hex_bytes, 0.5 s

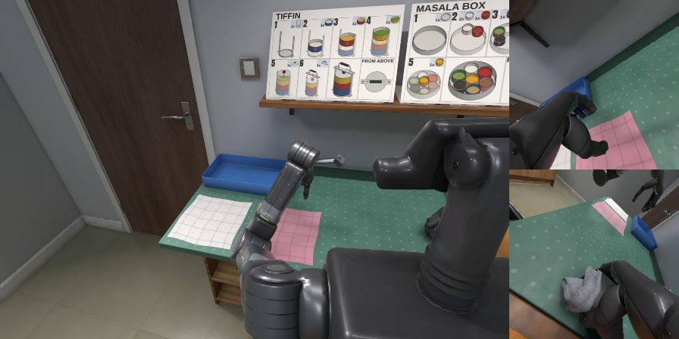R 582 713 606, 0 100 -1, -98 0 21, 72, tips 15 5 124, 21 92 126, 4 93 126, -13 94 122, -28 96 107. L 137 576 734, 0 100 0, -14 0 -99, 60, tips 15 -9 124, 21 -84 126, 4 -84 125, -12 -85 122, -28 -87 109. Base. Camera 1509, -4 55 83, 100 7 0

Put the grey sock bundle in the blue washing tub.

800800800800800800AB47FE8B17FA7FF7138028007137FD80170E7FF80172B8148008008008008008005F5800800800800800800800800800800800800800800800800800800
